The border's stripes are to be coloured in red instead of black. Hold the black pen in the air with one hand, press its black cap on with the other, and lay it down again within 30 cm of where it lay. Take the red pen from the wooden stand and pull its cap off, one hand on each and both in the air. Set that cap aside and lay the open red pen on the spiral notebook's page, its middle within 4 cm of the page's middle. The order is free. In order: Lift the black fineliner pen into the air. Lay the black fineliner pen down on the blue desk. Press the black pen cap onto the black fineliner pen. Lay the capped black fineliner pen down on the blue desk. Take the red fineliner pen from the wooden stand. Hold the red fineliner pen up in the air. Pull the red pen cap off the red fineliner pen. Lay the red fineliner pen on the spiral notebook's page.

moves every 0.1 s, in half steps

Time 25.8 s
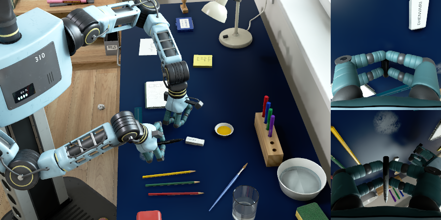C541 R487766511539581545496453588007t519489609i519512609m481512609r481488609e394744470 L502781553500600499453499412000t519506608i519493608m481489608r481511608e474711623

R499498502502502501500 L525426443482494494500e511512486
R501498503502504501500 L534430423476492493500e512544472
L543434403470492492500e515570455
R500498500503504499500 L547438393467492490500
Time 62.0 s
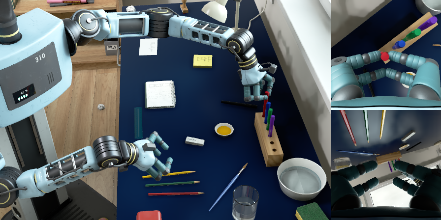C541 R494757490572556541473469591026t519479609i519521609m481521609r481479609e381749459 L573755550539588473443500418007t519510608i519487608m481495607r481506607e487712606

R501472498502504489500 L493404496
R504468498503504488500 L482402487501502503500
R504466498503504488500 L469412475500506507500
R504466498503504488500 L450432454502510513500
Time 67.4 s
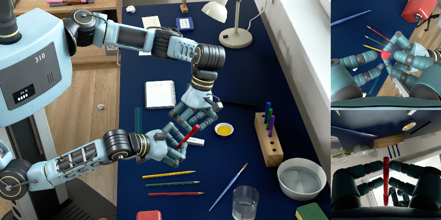C541 R506748493583542537473472592007t519489609i519512609m481512609r481489609e387748465 L510732491475592470421463451025t519520609i519479608m481482608r481518608e494712571

L498500499495500497500
L498500499488498493500
L499500497479496488500
L500500496470494484500
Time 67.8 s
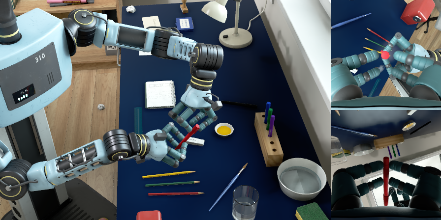C541 R506748493583542537473472592007t519489609i519512609m481512609r481489609e387748465 L510732491478591466420463452022t519520609i519481609m481481609r481519609e494713574

L501502494463492480500
L501502494458492480500
L501500494456492481500
L500500493454492480500
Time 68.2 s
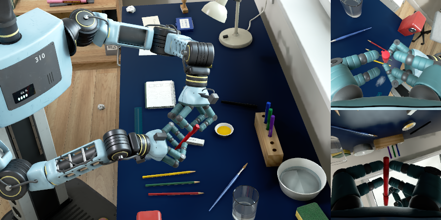C541 R506748493583542537473472592007t519489609i519512609m481512609r481489609e387748464 L511732490489584447418462457022t519520609i519481609m481481609r481519609e492717585

L500500493453490482500
L500498493453490482500
L499498495452490483500
L500498496452490483500
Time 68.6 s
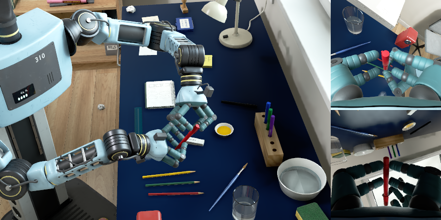C541 R506748493583542537473472592007t519489609i519512609m481512609r481489609e387747464 L512732488500568427417460462022t519520609i519481609m481481609r481519609e488720597

L500498496452490483500
L500496496452490483500
L499496495453490486500
L499496495453490486500
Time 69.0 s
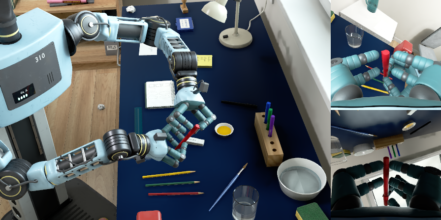C541 R506748493583542537473472592007t519489609i519512609m481512609r481489609e387747464 L512731487510547412415458468022t519520609i519481609m481481609r481519609e483721606

L499496495456490488500
L499496497462492489500
L499496497473494491500
L498498499482496494500
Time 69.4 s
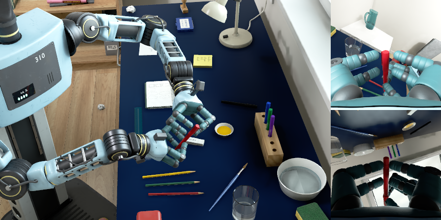C541 R506748493583542537473472592007t519489609i519512609m481512609r481489609e387747464 L513731486516527405414457474022t519520609i519481609m481481609r481519609e480723611

hold
hold
hold
hold
Rt500504497i500495497m500494495r500504497 Lt500496501i500505500m500504501r500495501
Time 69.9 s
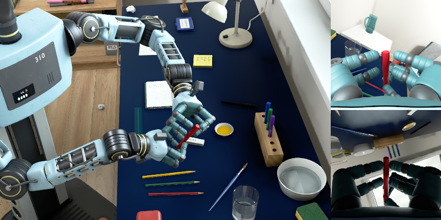C541 R506748493583542537473472592007t519489609i519512609m481512609r481489609e387747464 L513731486517523404413457474022t519520609i519481609m481481609r481519609e479724611

Rt500509493i500488491m500487489r500512491 L497498498
Rt500513488i500481483m500481481r500519483 Lt500495500i500505499m500505500r500495500
Rt500514487i500479479m500479479r500521480 Lt500495500i500505500m500505500r500495500
Ri500479480r500520481 Lt500495500i500505500m500505500r500495500
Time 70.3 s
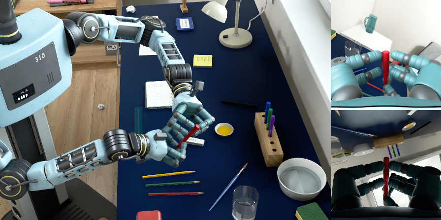C541 R506748493583542537473472592003t519491607i519511608m481510608r481491608e387747464 L513731486517523404413457474012t519515609i519486609m481486609r481514609e479724611

Rt500513490i500480481 Lt500495500i500503500m500505500r500500499
Lt500500499i500501499m500501499r500499499
Rt500513489 Lt500494495i500510492m500509492r500489492
Lt500489489i500518483m500517484r500481484
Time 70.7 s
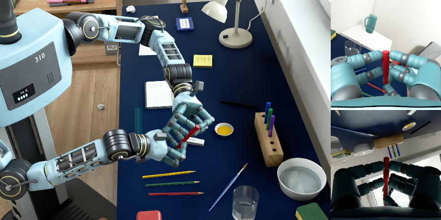C541 R506748493583542537473472592003t519491607i519511608m481510608r481491608e387747464 L513730486517523404413457474008t519512609i519488609m481489609r481513609e479724611

Lt500485486i500522477m500521478r500477477
Lt500487489i500521479m500520480r500479479
Lt500489491m500519481r500481483
Lt500489492m500518483r500482484
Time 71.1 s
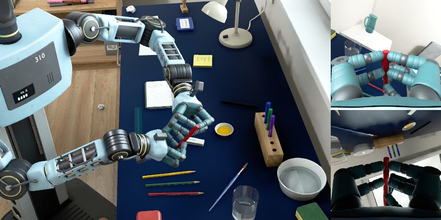C541 R506748493583542537472472592003t519491607i519511608m481510608r481491608e388747464 L513731486517523404414457474004t519510606i519490608m481491606r481509606e479724611

L498498499
hold
hold
hold
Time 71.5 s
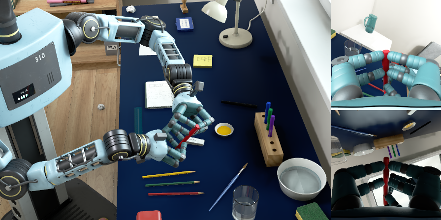C541 R506748493583542537472472592003t519491607i519511608m481510608r481490608e388747464 L513731486517523404414457474004t519510606i519490609m481491606r481510607e479724611

R496500500 L500494500
R495502501 L503490499i500520477m500518484
R493506500 L505484499
R490510501 L509476496
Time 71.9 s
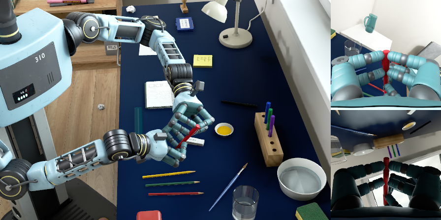C541 R506748493583542538472472592003t519491607i519511608m481510608r481490608e388747464 L513730486517523404414457474004t519510606i519490608m481491607r481510607e479724611

R487516502 L512468495
R487514502 L512470495
R490514501 L512470495
R490512501 L514470496502500501500
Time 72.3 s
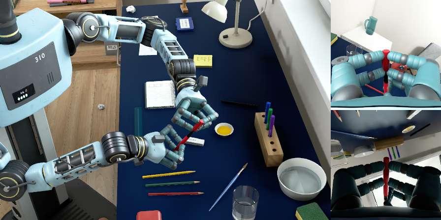C541 R505751493583542537473472592003t519491607i519511608m481510608r481490608e386749465 L516725485517523404413457474004t519510606i519490608m481492607r481509607e480723609

R490510501502500501500 L513474498t500491494i500518481m500515487r500484488
R488506500506502501500 L512484503506498506500t500493496i500516484m500512490r500487491
R487500499513504501500 L511498509512496512500
R484492495522506502500 L510514518521492519500r500487490
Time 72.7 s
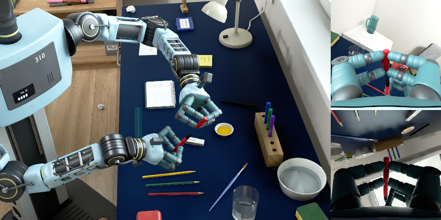C541 R503752493583541538474468591003t519491607i519511608m481510608r481490608e384750465 L518723486517527405415455472004t519510607i519490608m481491607r481510608e482722608

R483484493528506503500 L509530524527490525500
R483480490535508504500 L511542529532488528500
R482476487536508505500 L511550532535488532500
R482474487539508504500 L510554534536486533500
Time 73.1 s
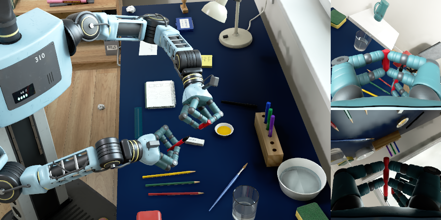C541 R501749492584535541479452585003t519491607i519511608m481510608r481490608e382752466 L520730490517545412425448459004t519510607i519490608m481491607r481510607e483720608

R482474487539508504500 L508554533538486534500t500491494i500518480m500514487r500485487
R481474489541508505500 L508554533539484532500t500490493i500519478m500516485r500483485
R481474489540508507500 L508554533538482530500t500489492i500520475m500518483r500481483
R483474490540506507500 L510554534539480528500
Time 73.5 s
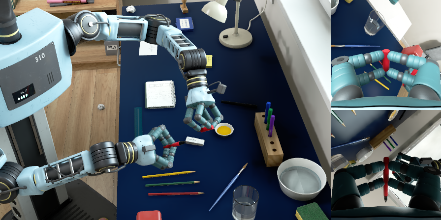C541 R498745490585529545484434573003t519491607i519511608m481510608r481490608e379754467 L522740496514564425439446442004t519510607i519490608m481491607r481509607e484719606

R484474488540506507500e494510518 L510554534539478528500
R484474488540504507500 L510554534539478528500
R481474489540504507500 L510554531539478525500
R481472489540504507500 L510554531540476523500
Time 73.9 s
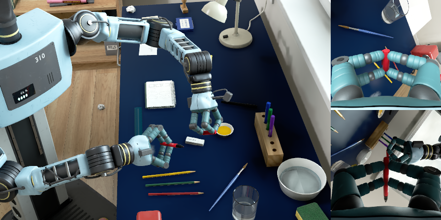C541 R496741488585523548489419557003t519491607i519511608m481510608r481490608e378755469 L524749501511580442455452425004t519510607i519490608m481491607r481509607e486719602

R481474489540504507500t500513490r500520480 L510554531541474522500
R483474490540502507500 L510554534541474522500
R484474488540502507500 L508554533540472519500
R484476488539502509500 L508556533540472519500
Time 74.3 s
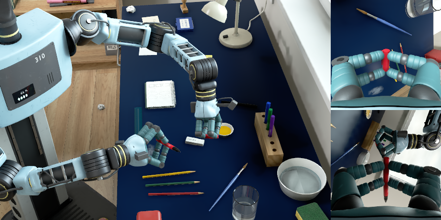C541 R494737486585516551494408539003t519491607i519511608m481510608r481490608e377756471 L526758507508592462472465411004t519510607i519490608m481492607r481509607e488721596

R482474487539500509500 L510556531542472515500
R481474489539500509500 L510556531540472514500i500520474r500484485
R481474489539500509500 L510556531541472513500
R483474490539500509500 L510556531540472512500
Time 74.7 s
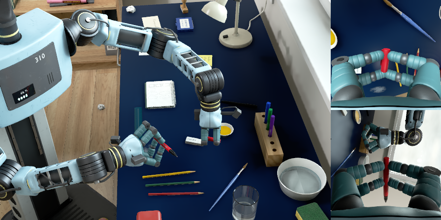C541 R491733484584509553499402518003t519491607i519511608m481510608r481490608e376757473 L528768512504599484488484402004t519510607i519490608m481495605r481505604e489722589

R483474490539498509500 L509556528536474510500
R483474490539496509500 L506560522531478507500
R482474487539496509500 L504562516523484504500
R481476489538496511500 L501564510
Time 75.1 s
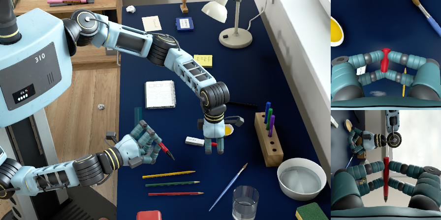C541 R489729483583502555504400497003t519491607i519511608m481510608r481490608e376758474 L529778516500600500500500400004t519510607i519490608m481495605r481505604e490724582

R481476489538496511500 L499562506
R484478491534496509500 L497556501503498499500t500491494i500519475m500512487r500488490
R486480492528498507500 L497548501t500493497i500517480m500509491r500491494
R490484494520498505500 L497534501t500494497r500492494
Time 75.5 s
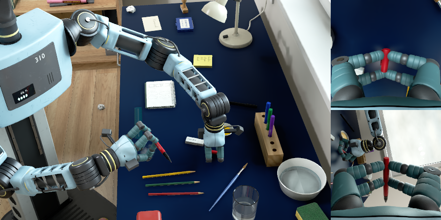C541 R487726481582497557509402481003t519491607i519511608m481510608r481490608e376758475 L529786517500600502502502400004t519510607i519490608m481495606r481505604e488727580

R492490498514498504500 L498522499
Lm500509491
hold
L497502501t500493496i500517479m500510490r500491493
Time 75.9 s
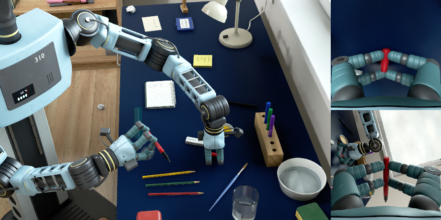C541 R486725481582495557511404475003t519491607i519511608m481510608r481490608e376758476 L529788517500600502502502400004t519510607i519490608m481495606r481505604e488727580

Lt500491495i500519476m500512488r500489491
Lt500490494i500520474m500513486r500487489
R498498499 Lt500489493i500520473m500514485r500486488
L498498499
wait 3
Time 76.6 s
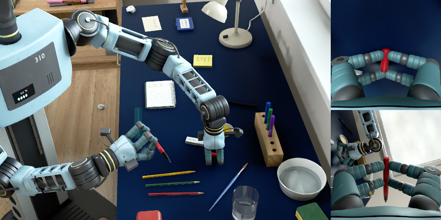C541 R486725481582495557511404475003t519491607i519511608m481510608r481490608e376758475 L529788516500600502502502400004t519510607i519490608m481495606r481505603e488727580

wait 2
Lm500513485r500487488
Lm500512485r500488488
Lt500490494i500521475m500511486r500489489
Lt500495497i500512488m500505494r500496495
Lt500501500i500499500m500497501r500503500
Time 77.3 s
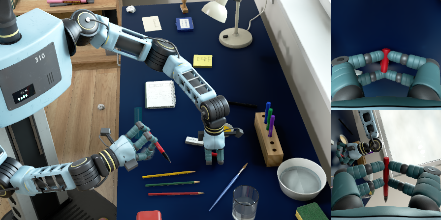C541 R486725481582495557511404475003t519491607i519511608m481510608r481490608e376758475 L529788516500600502502502400004t519510607i519490608m481495605r481505603e488727580

Lt500502500i500497500m500494501r500506501
Lt500505500i500495500m500492501r500508501
Lt500511501i500490500m500484502r500514503
Lt500512502i500489500m500484502r500512504
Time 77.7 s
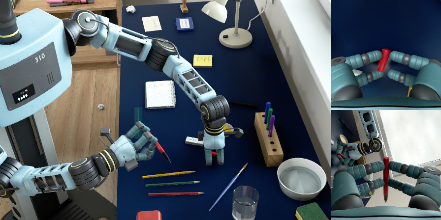C541 R486725481582495557511404475003t519491607i519511608m481510608r481490608e376758475 L529788516500600502502502400014t519515607i519485609m481487607r481513604e488727580

Lt500506501i500493500m500489502r500509504
Lt500501501i500498500m500496501r500505503
Lm500500501
hold
Lr500500501
hold
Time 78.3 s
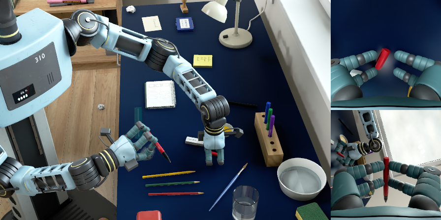C541 R486725481582495557511404475003t519491607i519511608m481510608r481490608e376758475 L529788516500600502502502400026t519521609i519479609m481477609r481522609e488727580

L497496501m500501500
L497494501
L497482501m500501500
L497466501
L493446496496502502500
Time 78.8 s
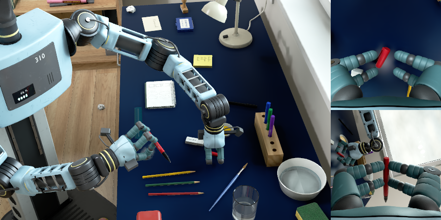C541 R486725481582495557511404475003t519491607i519511608m481510608r481490608e376758475 L529786516500600502502502400026t519521609i519479609m481478609r481522609e488727580

L490432489492504505500
R497498501500502500500 L483422478485508510500
L474420469478512513500
L467422457471514518500
